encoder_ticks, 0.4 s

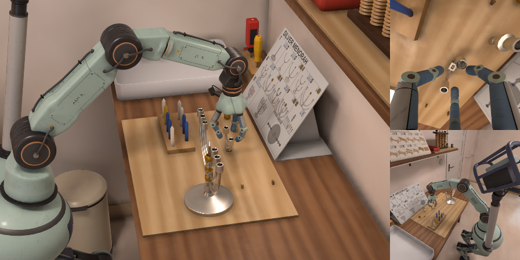R joints -4 29 73 -1 67 8, 566 41 73, 0 0 -100, 100 -6 0, 50, tips 0 -33 146, 29 16 147, -29 16 146. Torso joints 143. Base. Camera 27 -1601 1201, 21 81 -54, 97 -25 0
2000,2380,2878,2036,2805,2138,50,0,-33,146,29,16,147,-29,16,146,143,0,0,2048

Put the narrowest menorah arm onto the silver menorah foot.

2000,2388,2889,2036,2785,2138,50,0,-33,147,28,16,147,-28,16,147,143,0,0,2048
